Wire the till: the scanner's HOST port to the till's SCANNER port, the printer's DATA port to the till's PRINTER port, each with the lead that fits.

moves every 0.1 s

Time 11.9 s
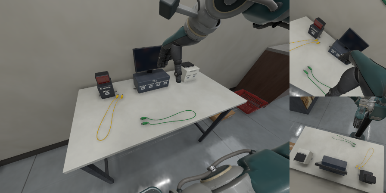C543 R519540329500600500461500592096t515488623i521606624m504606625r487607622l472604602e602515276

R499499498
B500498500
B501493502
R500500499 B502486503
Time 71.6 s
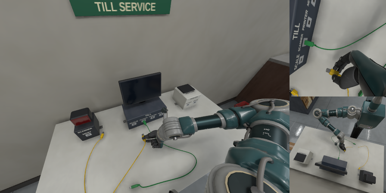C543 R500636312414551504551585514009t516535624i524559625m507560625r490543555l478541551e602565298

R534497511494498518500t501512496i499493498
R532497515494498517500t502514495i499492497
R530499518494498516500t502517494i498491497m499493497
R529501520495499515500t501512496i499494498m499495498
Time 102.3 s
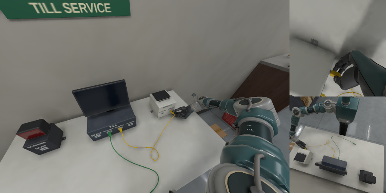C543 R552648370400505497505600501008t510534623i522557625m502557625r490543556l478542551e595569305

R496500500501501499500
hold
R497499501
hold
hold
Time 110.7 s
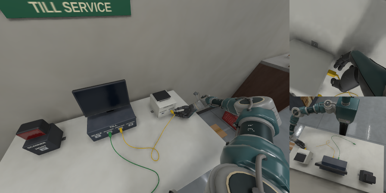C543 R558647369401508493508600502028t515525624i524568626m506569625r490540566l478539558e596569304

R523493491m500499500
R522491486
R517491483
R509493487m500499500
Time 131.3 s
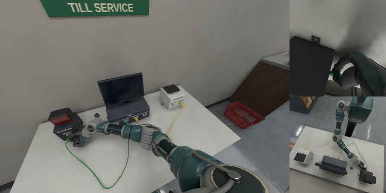C543 R381649317401504488505599485003t513536624i524553625m510556625r490543556l478542551e505614302

R499497502498501498500
R499497502500500497500
R499498502501500498500t509536481m498481490
R499498501501500498500e498495505
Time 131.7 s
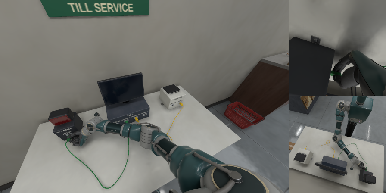C543 R381649317401506488508598484003t512537623i523554626m506557625r490543556l478542551e505613303

Re498495504
R499499501
hold
hold
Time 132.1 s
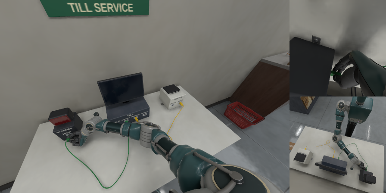C543 R381649317401508488510598484003t512536624i522554626m504556625r490543556l478542551e504611304

R499499501
R499499501501501499500
R499499502500501500500
R498500502499500503500
R498500502498500504500
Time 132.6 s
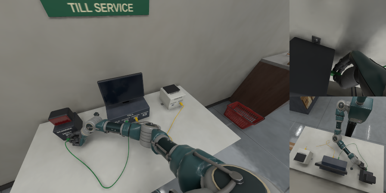C543 R381649318401507488509598484003t512536624i522554626m504556625r490543556l478542551e504612304

R498500502499500504500
R498499503500501501500
R498499503501501499500
R498499503501501498500
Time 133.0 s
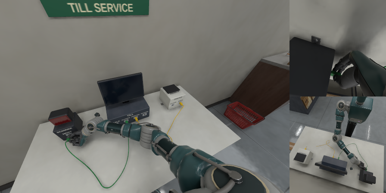C543 R380649318401505488507598483003t512536624i522554626m504556625r490543556l478542551e504612304

R498499503501500499500t511536481i496478488m501482489
hold
hold
R499498501501501498500
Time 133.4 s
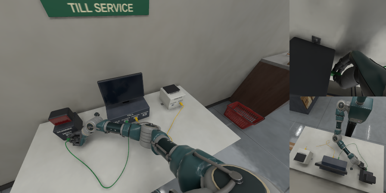C543 R380649318401506487508598484003t512536624i523553625m505556625r490543556l478542551e504612304

R499498500502501497500
R499498500502501496500
R499498500502500496500
R499499501502500496500
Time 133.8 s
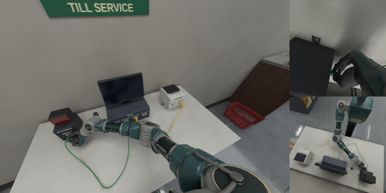C543 R381649317401510488512598485003t513536624i523553625m505556625r490543556l478542551e504610305

R499499502501500498500e497492506
Re499493506
R499500503499500501500
R498499503499500502500
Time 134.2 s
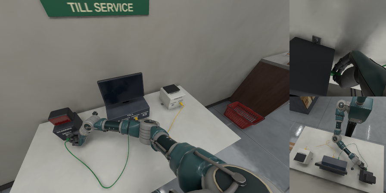C543 R380648317402512488514598486003t513536624i523553625m505556625r490543556l478542551e503608306

R498499503e499498501
R498499503500501501500e499497502
hold
hold
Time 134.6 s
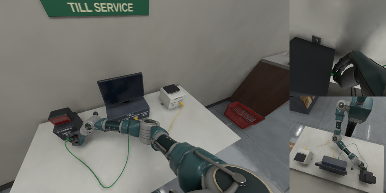C543 R380648318401510488512598485003t513536624i523553625m505556625r490543556l478542551e503608307

R497499504
R496498505501500500500e495492503
R495497507e494490505
R495497508e494490505
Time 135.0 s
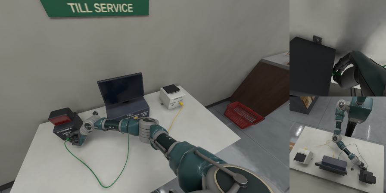C543 R380648318401511487513598485003t512536624i523553625m505556625r490543556l478542551e502606308

R494496509e494491504
R494495509e494491504
R493496508t507537481i496480491m500482490e494491503
R493496508e494492502
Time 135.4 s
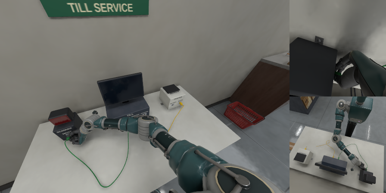C543 R379648320401511487513598485003t511537623i523554626m506557625r490543556l478542551e501604310

R494496508500501502500e495493502
R495496507e498494503
Ri497478489e499494503
R496496506
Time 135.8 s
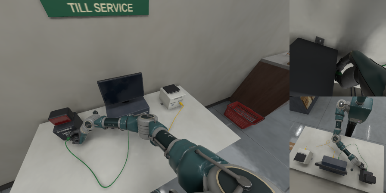C543 R379648320401510487512598484002t510539623i522555626m507558626r490543556l478542551e501602311

R497498504
R498500502e500496502
R499501500501501500500e501496503
R500501498e501498502
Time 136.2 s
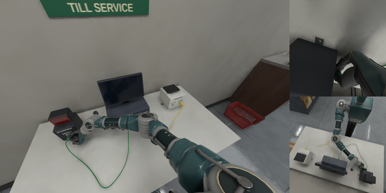C543 R379648319401510488512598485003t510538623i522554626m507557626r490543556l478542551e502601311

R500501498501501499500
hold
hold
hold
R501501498
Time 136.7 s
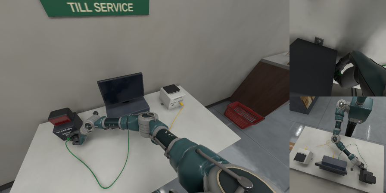C543 R380649319401510488512598485003t510538623i522554626m508557626r490543556l478542551e503601311

R501501497
hold
hold
R500500499t506528487i498484493m498485492
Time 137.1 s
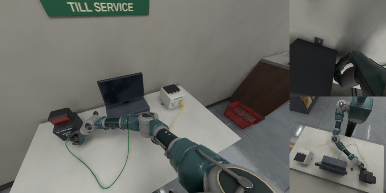C543 R380649319401510489512598485003t511538623i522554626m508557626r490543556l478542551e503601311

R500499500t502510497i500495498m499495498
Rt500499500i499501500m499500500
R500498500t500499500i498502500m499501500
R504498500t500498500i499502500m500501500
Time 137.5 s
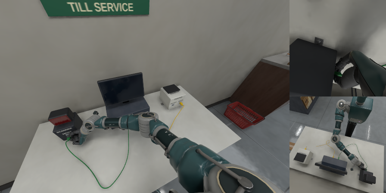C543 R380648319401511488512598485007t510536624i523556626m508559626r490543556l478542551e503601311

R509497500t500498500i499502500m500502500
R515496500t501495500i500506499m500505499r500499501l500499501
R519494498t503491500i500511499m499510498r500499502
R525493491i501509500r500498506l501498505
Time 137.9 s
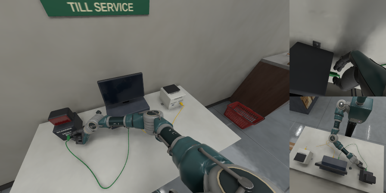C543 R386647319401511489512598485021t512529624i522564625m507567625r490542557l478541552e509600314

R530492482t503495501m499504500r500499504l501499504
R529491472i501501500m499499501r500497504l501498504
R523491469r500498503l500500504
R513495477r500499503l500500504
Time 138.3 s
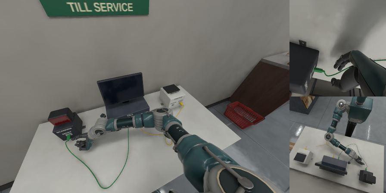C543 R396644310401511489512598485027t514526624i523567625m506568626r490539562l479539557e521600318

R504499490r500500502
Rr500500502
Rr500500502
Rr500501501
Rr500501501
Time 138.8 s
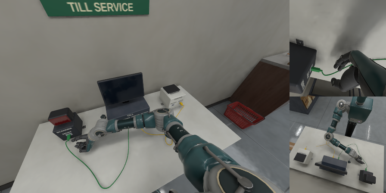C543 R398644308401511488512598485026t514526625i524567625m506567626r490539566l479539559e522600318

R500492497
R501480494
R503466490
R505458485
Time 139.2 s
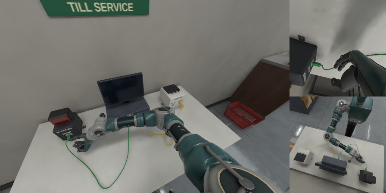C543 R398636306401511488512598485026t514526625i524567625m506567626r490540566l479539559e523598320

R507455480
R508455477
R508459477
R507465479
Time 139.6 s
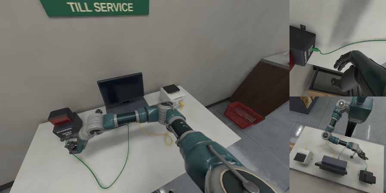C543 R402619298401511489513598485026t514526625i524567625m506567626r490540566l479539559e525592323

R505476484
R502488491
hold
hold
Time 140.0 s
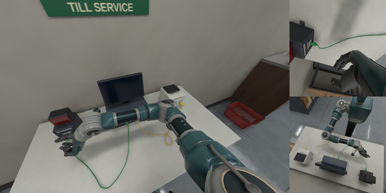C543 R403612294401511489513598485026t514526625i524567625m506567626r490540566l479539559e524590324

hold
hold
hold
hold
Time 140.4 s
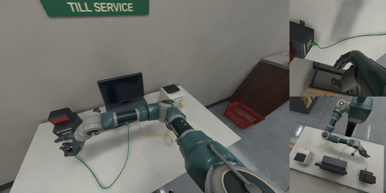C543 R403612294401511488512598485026t514526625i524567625m506567626r490540566l479539559e524590324

hold
hold
hold
hold
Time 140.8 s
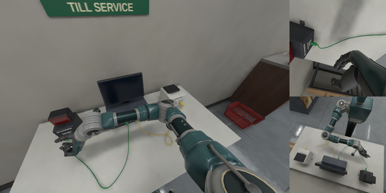C543 R403612294401511488512598485026t514526625i524567625m506567626r490540566l479539559e524590324

done
